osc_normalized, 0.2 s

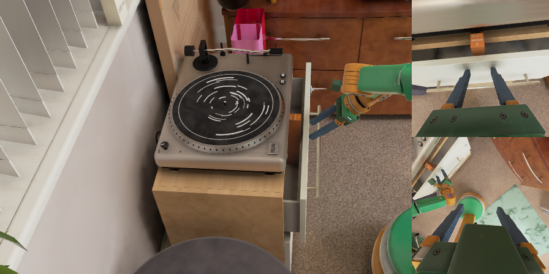R 356 -107 860, 0 0 -100, 0 -100 0, 80. L 416 169 495, 49 53 -69, 73 -68 0, 48. Camera -325 869 1556, 63 -30 -72, -55 -83 -13

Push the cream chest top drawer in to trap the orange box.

[-0.001, -0.002, 0.000, 0.000, 0.000, 0.000, -1.00, 0.003, 0.004, 0.000, 0.000, 0.000, 0.000, -0.21]
